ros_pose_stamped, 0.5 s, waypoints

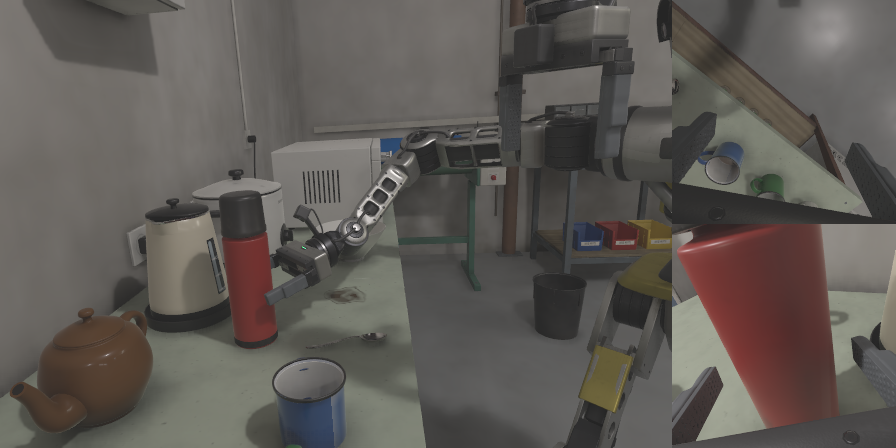R 599 -494 99, 97 -9 -22, -9 -100 0, 110. L 459 -64 339, 0 0 -100, 29 96 0, 110. Camera 931 154 384, -60 -76 -25, -77 63 -6
right_pose: {position: {x: 0.5988, y: -0.4938, z: 0.0985}, orientation: {x: 0.781, y: -0.034, z: 0.623, w: 0.028}}
right_gripper: {position: 0.1100}
left_pose: {position: {x: 0.4588, y: -0.0636, z: 0.3386}, orientation: {x: -0.145, y: -0.989, z: 0.001, w: 0.002}}
left_gripper: {position: 0.1100}

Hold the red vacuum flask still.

right_pose: {position: {x: 0.6295, y: -0.4967, z: 0.0914}, orientation: {x: 0.781, y: -0.034, z: 0.623, w: 0.029}}
left_pose: {position: {x: 0.4586, y: -0.0637, z: 0.3386}, orientation: {x: -0.145, y: -0.989, z: 0.001, w: 0.002}}
